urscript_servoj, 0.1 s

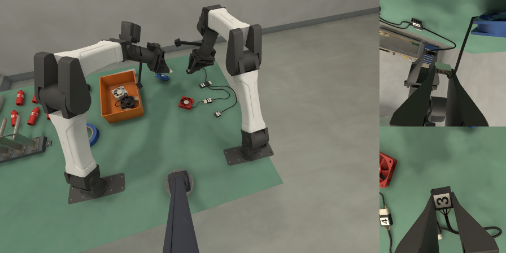R joints 6 49 51 86 71 89, 494 -155 79, -13 32 -94, 99 12 -10, 23. L joints 28 34 79 21 48 -25, 491 -42 106, 16 -84 -52, 96 25 -11, 20. Camera -97 -15 627, 46 -11 -88, -23 -97 0
servoj([0.1075, 0.8466, 0.8921, 1.5017, 1.2353, 1.5606]) # right
rq_move(176) # right
servoj([0.4888, 0.5893, 1.3870, 0.3624, 0.8411, -0.4405]) # left
rq_move(188) # left

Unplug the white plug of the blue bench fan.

servoj([-0.0204, 0.8640, 0.8991, 1.5017, 1.4381, 1.5606]) # right
rq_move(192) # right
servoj([0.3791, 0.5683, 1.3870, 0.4203, 0.8967, -0.4405]) # left
rq_move(203) # left
